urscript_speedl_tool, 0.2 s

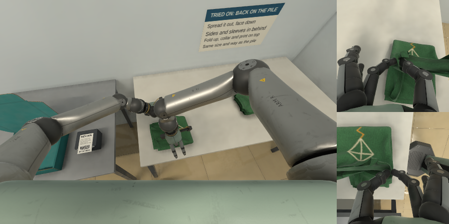R 39 718 268, 17 98 3, 29 -2 -96, 0, tips 0 -15 145, 23 78 145, 0 2 147, -23 78 145. L -10 716 450, 69 69 24, 31 1 -95, 0, tips 0 21 144, 23 -78 145, 0 3 144, -23 -78 145. Base. Head 0 57. Camera 845, 0 84 54, 100 0 0

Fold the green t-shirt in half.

speedl(in_tool([0.066, 0.002, 0.010, 0.00, 0.00, 0.00]), a=5) # right
rq_move(255) # right
set_thumb([0.000, 0.000, 0.000]) # right
set_index([0.000, 0.000, 0.000]) # right
set_middle([0.000, 0.000, 0.000]) # right
set_ring([0.000, 0.000, 0.000]) # right
speedl(in_tool([0.047, 0.004, 0.045, 0.00, 0.00, 0.00]), a=5) # left
rq_move(255) # left
set_thumb([0.000, 0.000, 0.000]) # left
set_index([0.000, 0.000, 0.000]) # left
set_middle([0.000, 0.000, 0.000]) # left
set_ring([0.000, 0.000, 0.000]) # left
set_base([-0.018, 0.072, 0.00])
set_head([0.00, 0.00])
